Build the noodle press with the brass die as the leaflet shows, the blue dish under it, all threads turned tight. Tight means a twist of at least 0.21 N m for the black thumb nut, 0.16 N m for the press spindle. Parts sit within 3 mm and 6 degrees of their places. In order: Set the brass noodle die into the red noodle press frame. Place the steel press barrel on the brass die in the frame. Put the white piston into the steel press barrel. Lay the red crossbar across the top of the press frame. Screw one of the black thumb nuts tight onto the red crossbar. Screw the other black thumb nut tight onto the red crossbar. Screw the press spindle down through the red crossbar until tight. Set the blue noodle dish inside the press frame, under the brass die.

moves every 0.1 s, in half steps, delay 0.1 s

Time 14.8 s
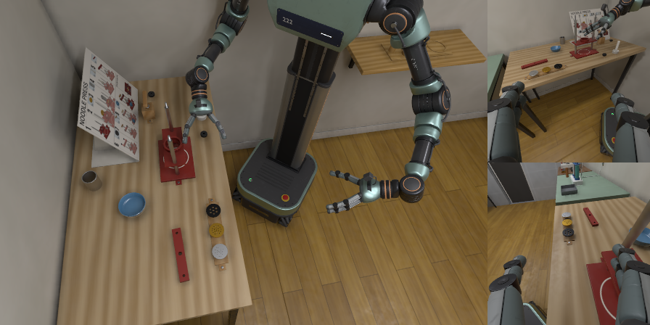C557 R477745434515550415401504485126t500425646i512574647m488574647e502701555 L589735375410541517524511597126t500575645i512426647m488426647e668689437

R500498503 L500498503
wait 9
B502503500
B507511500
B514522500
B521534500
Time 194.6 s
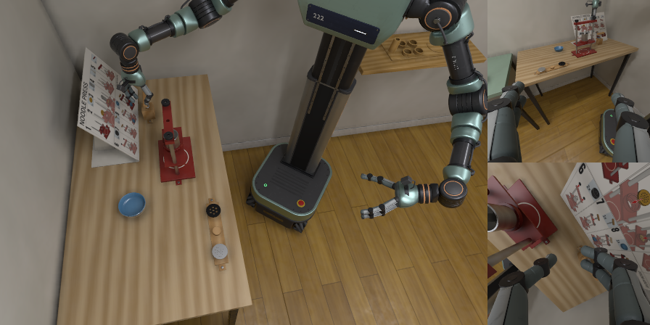C557 R413734471500600497405501530036t500473646i512526647m488526647e477668521 L611724367410541517523511597126t500575645i512426647m488426647e691678429

R487538573501460501500
R489536569501460501500
R492534564503464500500
R492528555503468500500
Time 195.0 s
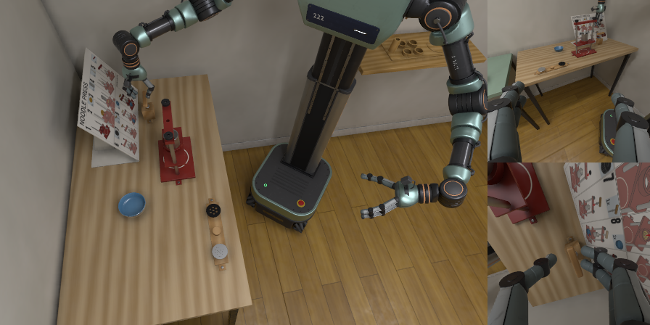C557 R410742485500600498400500502036t500473646i512526647m488526647e477667527 L611724367410541517523511597126t500575645i512426647m488426647e691678429

R494526548501472501500
R497520537501478501500
R498514527500484500500
R498506516500490500500
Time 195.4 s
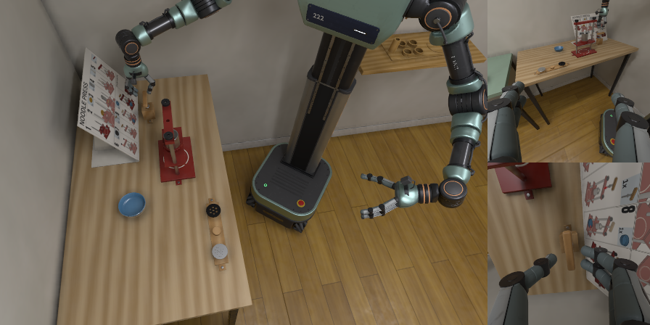C557 R409747494500600500401500484036t500473646i512526647m488526647e477667529 L611724367410541517523511597126t500575645i512426647m488426647e691678429

R500502508
hold
hold
hold
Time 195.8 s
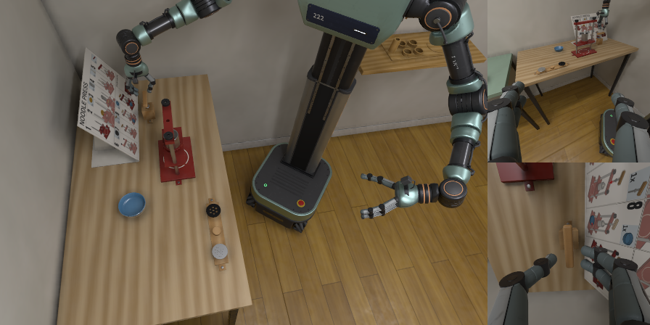C557 R408748496500600500402500481036t500473646i512526647m488526647e477667529 L611724367410541517523511597126t500575645i512426647m488426647e691678429

hold
R503498503500498500500
R504496501
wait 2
R503498500
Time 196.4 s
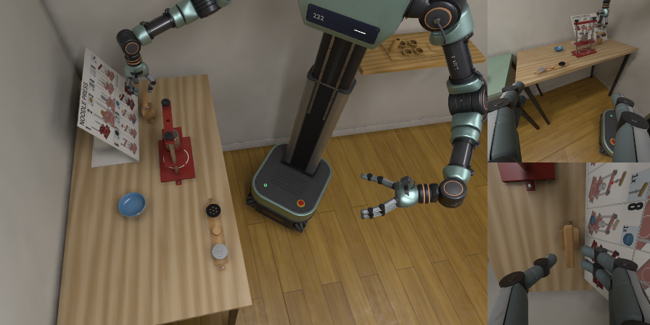C557 R409748496500600500402500480036t500473646i512526647m488526647e477667530 L611724367410541517523511597126t500575645i512426647m488426647e691678429

hold
R503502500
R501516501
R501532499
R501540499
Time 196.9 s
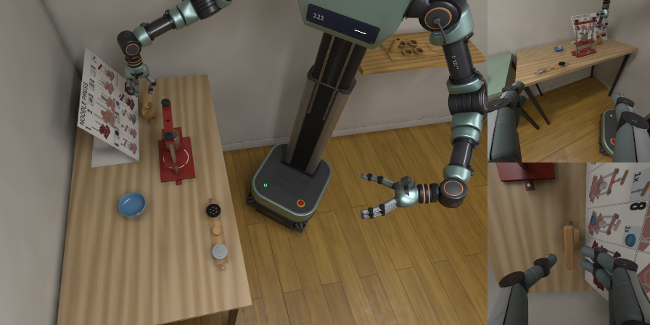C557 R409752495500600500402500480036t500473646i512526647m488526647e478668527 L611724367410541517523511597126t500575645i512426647m488426647e691678429

R501540499501502501500
R503532500
R503520503
R501508504
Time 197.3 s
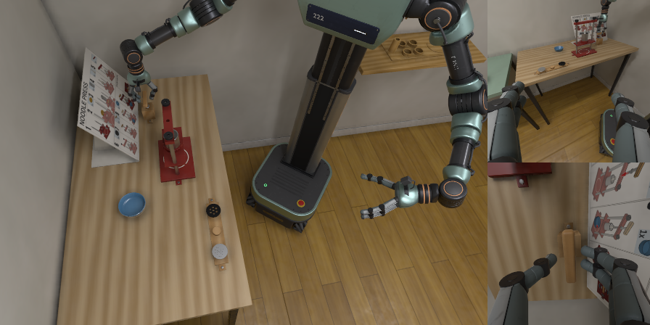C557 R409758495500600500402500481036t500473646i512526647m488526647e478670521 L611725367410541517523511597126t500575645i512426647m488426647e691678429

hold
R501498501
hold
Rt500505500i500495500m500495500
Rt500506500m500494500
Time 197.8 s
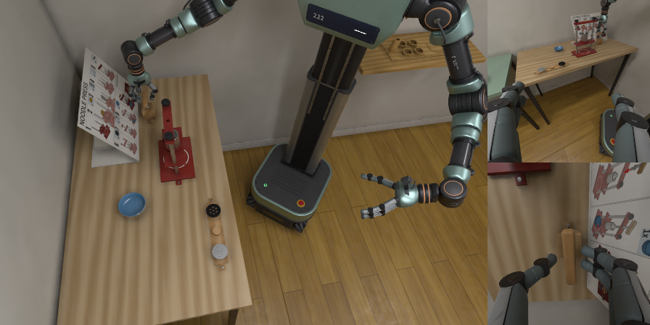C557 R409759495500600500402500481035t500473646i512526647m488526647e478670520 L611724367410541517523511597126t500575645i512426647m488426647e691678429

Rt500506500i500495500m500494500
Rt500506500i500495500m500494500
Rt500506500i500495500m500494500
Rt500506500i500495500m500494500
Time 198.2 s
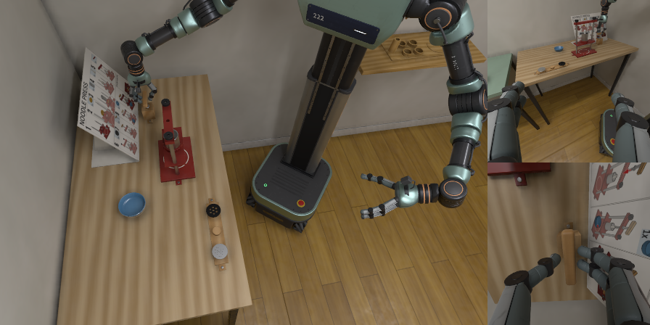C557 R409759495500600500402500481023t500480646i512521647m488519647e478670520 L611724367410541517523511597126t500575645i512426647m488426647e691678429

Rt500506500i500495500m500494500
Rt500501500i500494500m500499500
Rt500507497i500496498m500495498
Rt500517492i500489495m500487494
